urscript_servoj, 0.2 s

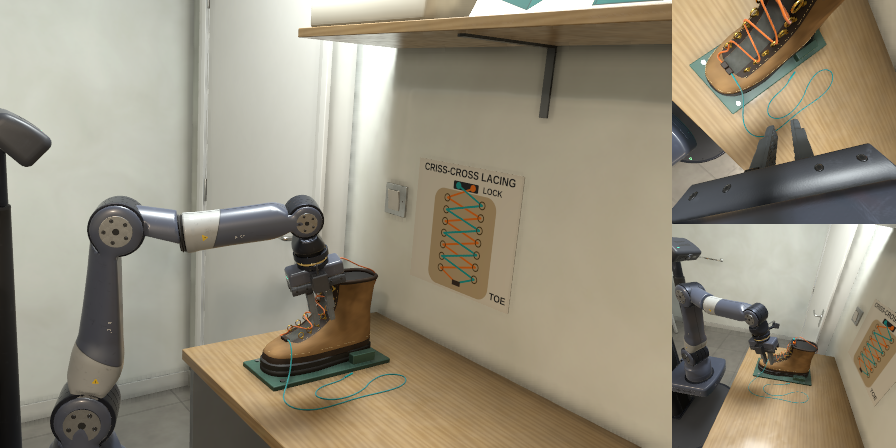R joints 22 14 67 9 84 -94, 495 -140 179, 29 4 -95, 91 -31 27, 22. Torso joints 305. Base. Camera -205 -1167 642, 56 80 -21, 83 -56 6
servoj([0.3840, 0.2516, 1.1634, 0.1492, 1.4641, -1.6440])
rq_move(204)
set_torso([0.305])
set_base([0.000, 0.000, 0.0000])

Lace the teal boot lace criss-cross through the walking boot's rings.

servoj([0.3762, 0.2998, 1.1573, 0.1173, 1.4936, -1.9706])
set_base([0.000, 0.000, -0.0001])
